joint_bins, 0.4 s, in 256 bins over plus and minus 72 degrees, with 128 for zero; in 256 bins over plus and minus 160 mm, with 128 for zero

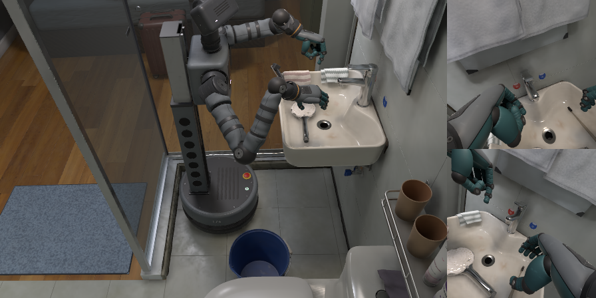R joints 40 56 1 127 73 -91 34, 423 -214 959, 20 27 -94, 95 16 25, 52, tips 15 13 125, 21 80 125, 4 80 125, -12 81 122, -28 83 109. L joints 91 15 -53 107 51 -102 82, 462 -46 1027, 20 -35 -92, -98 -4 -20, 0, tips 21 -44 81, 17 -53 123, 6 -43 75, -10 -40 66, -22 -39 59. Torso joints 573. Camera 200 -1310 1903, -8 68 -73, 100 3 -8

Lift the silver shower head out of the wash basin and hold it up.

147 111 80 133 97 109 158 138 128 128 128 128 128 128 128 128 128 128 128 128 128 128 128 128 128 128 128 128 128 128 0 128 128 128 128 128 128 128 128 128 128 128 128 128 128 128 128
